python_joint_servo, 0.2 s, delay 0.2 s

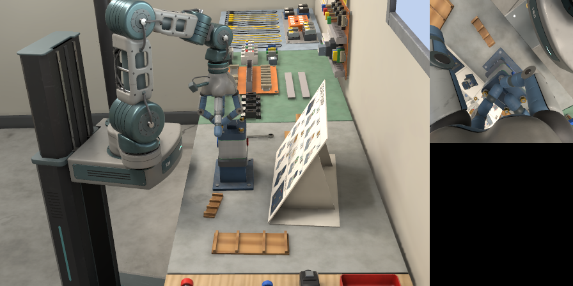R joints 57 -115 -4 123 10 65 -53, 320 70 997, 2 -9 -100, -21 97 -10, 128, tips 0 -126 136, 9 0 145, 0 21 124, -9 0 145. Torso joints 586. Base. Camera 767 -1436 1713, -27 86 -44, 96 27 -5
arm.servo_j([0.992, -1.999, -0.075, 2.142, 0.167, 1.135, -0.927])
arm.gripper.move(0.128)
arm.move_thumb(0.000, -0.126, 0.136)
arm.move_index(0.009, 0.000, 0.145)
arm.move_middle(0.000, 0.021, 0.124)
arm.move_ring(-0.009, 0.000, 0.145)
torso.move(0.586)
base.move(0.000, 0.000, 0.000)

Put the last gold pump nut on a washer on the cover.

arm.servo_j([0.996, -1.997, -0.063, 2.162, 0.156, 1.103, -0.920])
arm.move_index(-0.001, 0.000, 0.138)
arm.move_middle(0.000, 0.021, 0.125)
arm.move_ring(0.000, 0.000, 0.139)
